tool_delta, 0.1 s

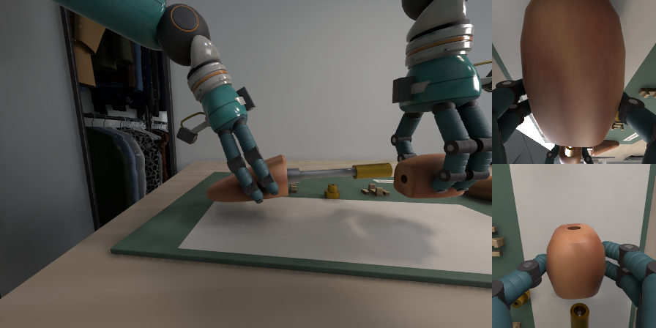R 259 59 258, 10 99 0, -10 1 -99, 49, tips 0 -32 145, 12 34 146, -12 34 147. L 27 74 281, 49 87 -4, 11 -2 99, 74, tips 0 47 145, 12 -45 146, -12 -43 146. Base. Head 0 10. Camera 144, 0 18 98, 100 0 0

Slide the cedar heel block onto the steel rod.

R497501499500500500485t500526491i500477494m500476494 L494497515500500500486t500454486i500537491m500538490 B500500500 E500500
